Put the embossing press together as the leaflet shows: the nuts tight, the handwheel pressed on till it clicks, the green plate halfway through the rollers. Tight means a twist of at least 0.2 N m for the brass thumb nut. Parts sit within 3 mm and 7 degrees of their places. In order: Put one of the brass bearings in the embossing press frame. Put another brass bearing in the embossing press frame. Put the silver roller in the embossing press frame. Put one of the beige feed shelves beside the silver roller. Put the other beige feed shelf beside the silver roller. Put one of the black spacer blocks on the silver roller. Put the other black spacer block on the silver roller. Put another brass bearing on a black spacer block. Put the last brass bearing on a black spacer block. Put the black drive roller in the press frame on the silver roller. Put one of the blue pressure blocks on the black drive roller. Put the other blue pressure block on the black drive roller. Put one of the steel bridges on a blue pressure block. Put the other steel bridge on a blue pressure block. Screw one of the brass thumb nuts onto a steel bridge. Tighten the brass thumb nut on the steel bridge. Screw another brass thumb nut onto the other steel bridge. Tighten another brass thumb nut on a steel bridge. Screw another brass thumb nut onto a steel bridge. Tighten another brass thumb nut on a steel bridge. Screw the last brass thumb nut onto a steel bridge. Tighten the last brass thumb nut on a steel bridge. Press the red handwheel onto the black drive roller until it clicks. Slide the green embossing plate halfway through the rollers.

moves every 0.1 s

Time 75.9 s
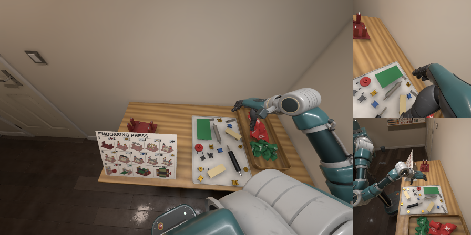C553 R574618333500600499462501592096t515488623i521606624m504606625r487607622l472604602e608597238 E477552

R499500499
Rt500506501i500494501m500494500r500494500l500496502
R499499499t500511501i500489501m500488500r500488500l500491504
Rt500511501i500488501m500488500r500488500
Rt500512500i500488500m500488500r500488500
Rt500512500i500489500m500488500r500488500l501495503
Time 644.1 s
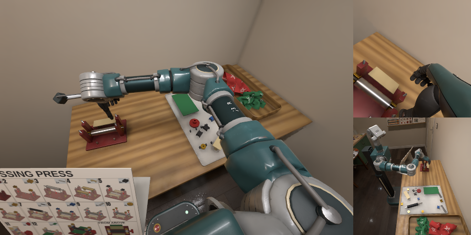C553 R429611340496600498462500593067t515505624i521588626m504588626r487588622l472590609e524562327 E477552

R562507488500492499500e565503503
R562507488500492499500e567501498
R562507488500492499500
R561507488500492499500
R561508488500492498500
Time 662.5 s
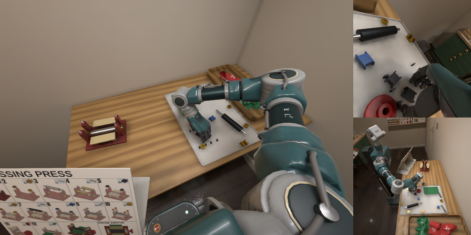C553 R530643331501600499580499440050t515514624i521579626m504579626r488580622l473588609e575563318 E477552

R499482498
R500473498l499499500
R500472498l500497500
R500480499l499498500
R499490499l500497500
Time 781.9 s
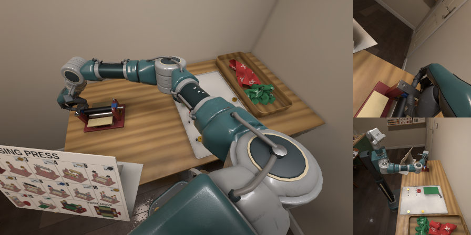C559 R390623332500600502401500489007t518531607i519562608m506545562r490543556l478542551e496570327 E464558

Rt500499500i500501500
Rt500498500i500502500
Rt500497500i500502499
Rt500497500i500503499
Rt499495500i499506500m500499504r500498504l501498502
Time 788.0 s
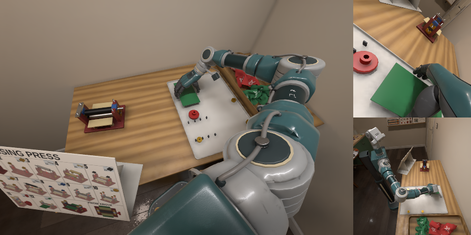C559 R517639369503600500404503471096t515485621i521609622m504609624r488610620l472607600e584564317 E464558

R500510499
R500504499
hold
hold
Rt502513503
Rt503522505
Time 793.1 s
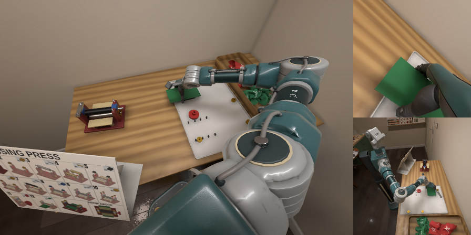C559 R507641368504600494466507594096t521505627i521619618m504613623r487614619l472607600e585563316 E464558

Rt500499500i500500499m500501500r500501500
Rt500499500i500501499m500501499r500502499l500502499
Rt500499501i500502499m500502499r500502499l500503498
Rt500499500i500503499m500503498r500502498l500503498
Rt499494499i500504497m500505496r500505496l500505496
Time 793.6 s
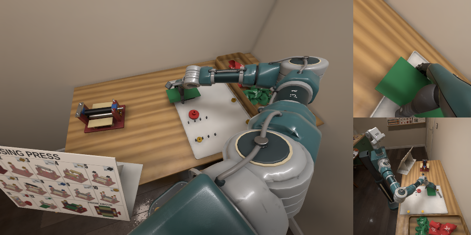C559 R507641368504600493466508594096t522501627i521622616m504616621r487617617l472611598e585563316 E464558

Rt496479491i500503497m500506495r500505495l500505496
Rt495479491i500499499m500502497r500502498
Rt495485493i500496502m500498500r500498501l501500500
Rt500494497i500494503m500496502r500496503l500498501
Rt501497499i500494504
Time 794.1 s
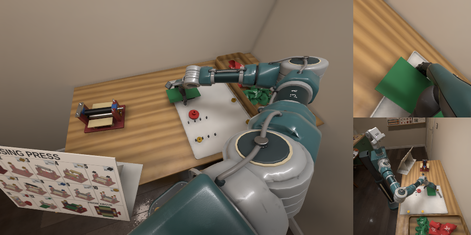C559 R507641368504600493466508594096t517480618i521618617m504617619r487617616l472613596e585563316 E464558

Rr500498501
Ri500497502m500499501
Rl500500501
Rt499500500i500498501
Rt497500500
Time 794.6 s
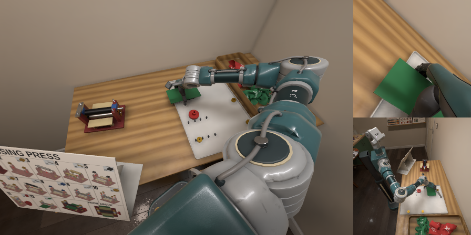C559 R507641368504600493466508594096t517479618i521615619m504616620r487616616l472613596e585563316 E464558

R499496500t498500500
R499492501
R498487501
R499485501i500501500
R499489500
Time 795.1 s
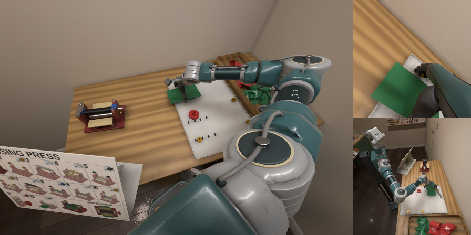C559 R506636369504600493466508594096t515479618i521615619m504615620r487616616l472612597e585562316 E464558

R500495499
hold
hold
R500490499
R500480499
R500473499
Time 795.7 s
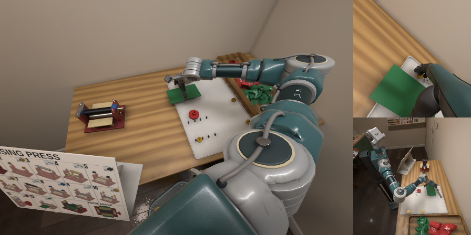C559 R506632369504600493466508594096t515479618i521615619m504615620r487616616l472612597e586561315 E464558

R499475498
R499483498
R500493499
R500499499
hold
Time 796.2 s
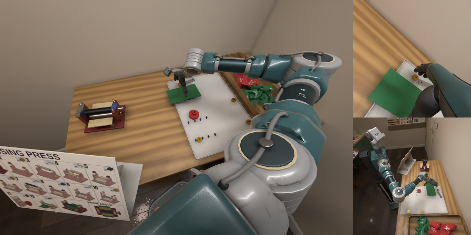C559 R506625369504600493466508594096t515479618i521615619m504615620r487616616l472612597e587559315 E464558

hold
Rt500501500i499499500m500493501r500498501
Rt500503502i497496502m500468499r500481503l501492505
Rt500507504i495493503m501442481r501442492l503462510
Rt500508505i495492504m502441460r502430462l506433491
Rm502464461r502451451l506439461
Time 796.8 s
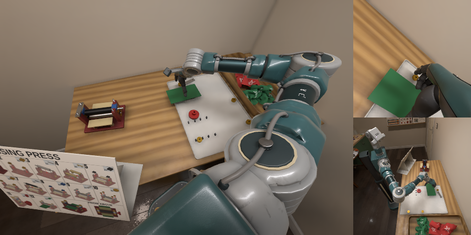C559 R506625369504600493466508594083t515485622i516609622m505557602r488558606l471570606e587560315 E464558

Rm501487477r502482461l508469455
hold
Rm500499494r500500495l500500494
R500498500500501500500t500507501i500498501r500500498l500500497
R503492506500507500500t500512501i500492502
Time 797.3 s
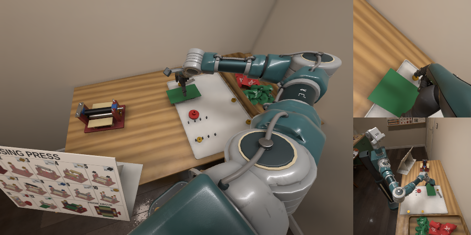C559 R506625369504600493467508594070t515490624i515605624m506544575r490540567l479539562e587560315 E464558

R507487514501515500500t500515501i500489502r500500499
R511492522502525500500t500513500i500488500
R513502527502533500500t499512500i500495499
R513508528502537500500t499514500i500498498
R512509527503539500500t500508500i500495499e476511516
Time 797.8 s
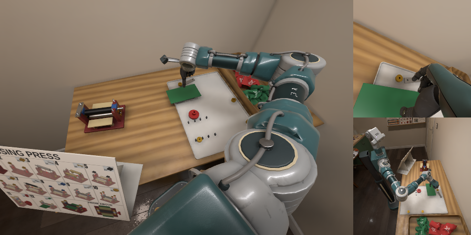C559 R512624381501600494512505599040t515511624i515590626m506544574r490540566l479539560e581563319 E464558

R512508525503539499500t500505500i500490500e471510518
R512508526503539498500t500502500i500488500
R512510526502538498500t500502500i500494500
R512512526502536499500t500502500i500495500
R511515523502530499500t500502500i500496500
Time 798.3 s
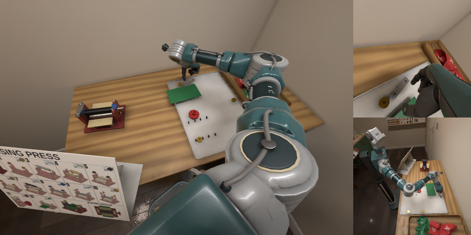C559 R518629395500600499572501569029t515517624i515578626m506544574r490540566l479539560e566569328 E464558

R509516517501522498500t501512498i501486498m500500498r500500498l501501498
R505511509501511498500t500502500i500497500m500499500r500500499l500501500
R501504502501504499500t500498500i500503500m500500501r500500501
Rr500500501l500500501
hold
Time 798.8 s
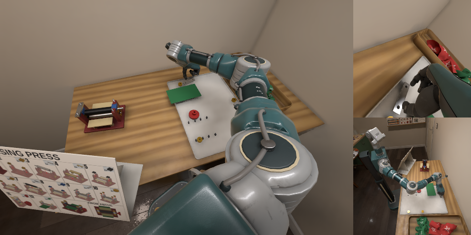C559 R521634400502600500585498553025t515520624i516575625m506544574r490540566l478539560e558572330 E464558

hold
hold
R500507499500498500500
R499515499500497500500
R499518498
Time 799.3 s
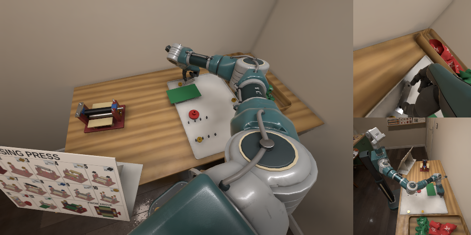C559 R521638400502600499583498555026t515519624i515576625m506544574r490540566l479539560e558573330 E464558

R500513498
R500507498501500500500
R500503499501499500500
R500503498500496500500
R500503498500492500500i499499500e506496499
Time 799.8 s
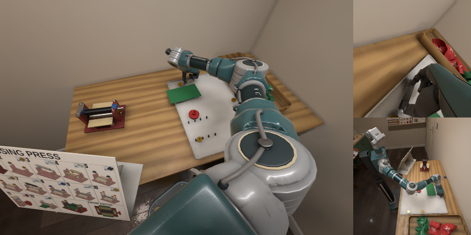C559 R521640401502600500581498558026t516519624i515576625m506544574r490540566l479539560e559574330 E464558

R500503497500488500500
R500503496500485499500t499499501
R500503495500483499500
R501503495500482499500t497498501
R501503494500482500500t496496500
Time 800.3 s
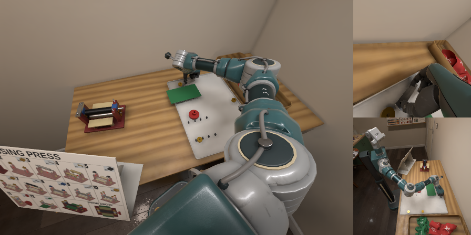C559 R520640400502600501562498578024t518521625i515575625m506544574r490540566l479539560e565572327 E464558

R501503495500483500500t495496500
R501503495500483499500t495495500
R501502495500483499500t495496500
R500502495500485499500
R499501496500487500500t501501500i501500500
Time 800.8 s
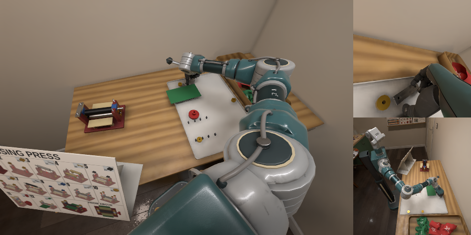C559 R521641398502600501539498592028t512516624i514576625m506544574r490540566l479539560e572570324 E464558

R499501497500492500500
R500499498i501499500
R499495498t501501500
R499489498
R500479498
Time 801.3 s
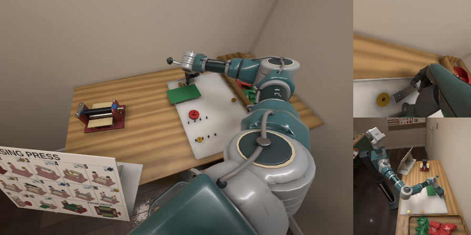C559 R521638398502600501534499594027t514518624i515575625m506544574r490540566l479539560e574568323 E464558

R500475498
R500482499
hold
hold
hold
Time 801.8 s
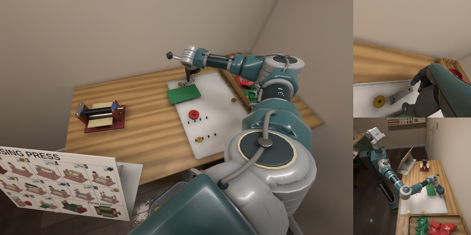C559 R521633398502600501534499594027t514518624i515575625m506544574r490540566l479539560e576567323 E464558

R500493499500504500500
R500489500500510500500
R500493502500519500500e483501510
R500502502500527500500
R500506502500530500500
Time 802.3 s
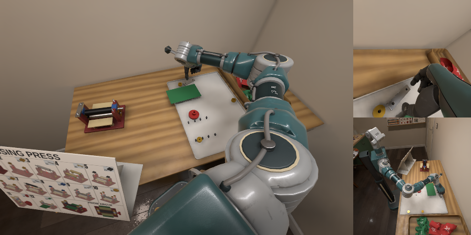C559 R521631399501600500561499579027t514518624i515575625m506544574r490540566l479539560e570567326 E464558

R500507500500529500500
R501506500500524500500
R501505500500518499500
R500503499499510499500
hold
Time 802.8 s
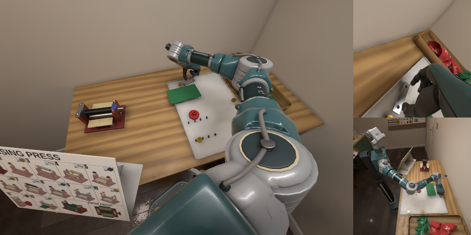C559 R521634400502600499583499556027t515518624i515575625m506544574r490540566l479539560e560572329 E464558

hold
R500508499501500500500
R500517500502500499500
R500519499
R500513499
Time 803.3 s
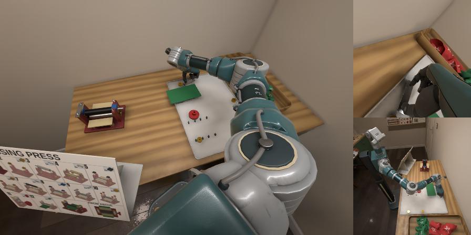C559 R521640400503600501583497556027t515518624i515575625m506544574r490540566l479539560e559574329 E464558

R500507498
R501504498
R504504497
R509504495
R515504492
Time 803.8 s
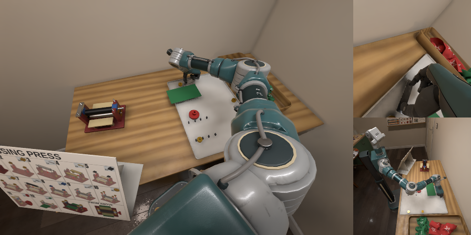C559 R523640400502600501583498555028t517517624i515575625m506544574r490540566l479539560e560574329 E464558

R519504490
R519504490t497502500
R515503492t497503500e512495496
R508499496t499501500
R502496497
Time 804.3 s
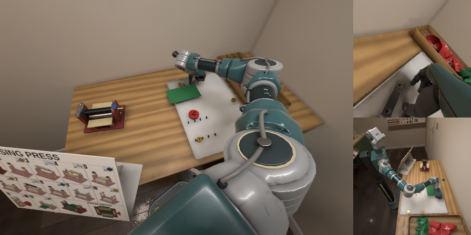C559 R530641396503600501583497556026t515519624i515575625m506544574r490540566l479539560e567572326 E464558

R500493497
R500487498
R500480499
R500476499
R500482499
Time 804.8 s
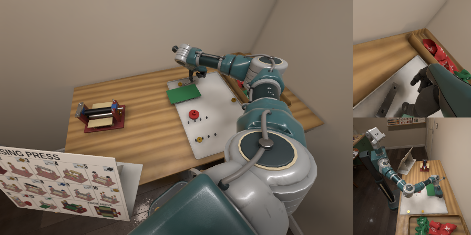C559 R530633396503600501583497555026t515519624i515575625m506544574r490540566l479539560e568570326 E464558

hold
hold
hold
R489504502500499500500
R480510506
R477514508
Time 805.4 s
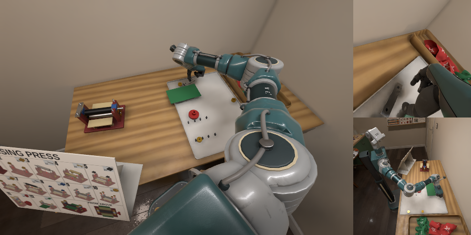C559 R526634398503600501583497556026t515519624i515575625m506544574r490540566l479539560e564571328 E464558

R482514507
R490513503
R497511500
R501508498
R501506498
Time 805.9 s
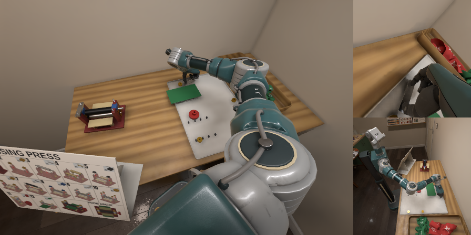C559 R521640400503600501583497556026t515519624i515575625m506544574r490540566l479539560e559574329 E464558

hold
hold
R500504498t501500500
R501502498500500498500
R504502499
